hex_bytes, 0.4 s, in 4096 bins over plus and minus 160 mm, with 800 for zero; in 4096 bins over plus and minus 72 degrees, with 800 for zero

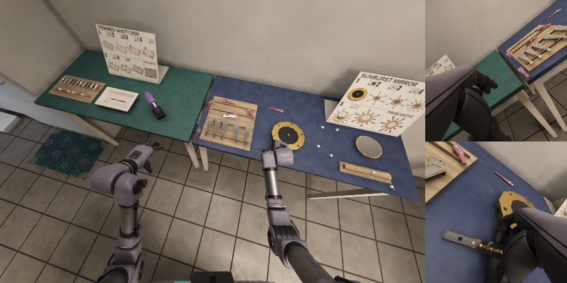R 353 797 294, 0 100 0, 47 0 88, 14, tips 16 26 108, 23 67 109, 5 43 74, -11 40 66, -27 38 60. L -260 615 190, 4 99 13, -26 14 -96, 96, tips 15 12 123, 26 -105 124, 5 -106 125, -16 -106 122, -40 -102 103. Base. Head 0 66. Camera 786, 0 91 41, 100 0 0

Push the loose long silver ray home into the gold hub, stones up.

800800800800800800FFF80C84D7D67F37987CB8008007E08008097E68008007E3800800800800800800000800800800800800800800800800800800800800800800800800800800800
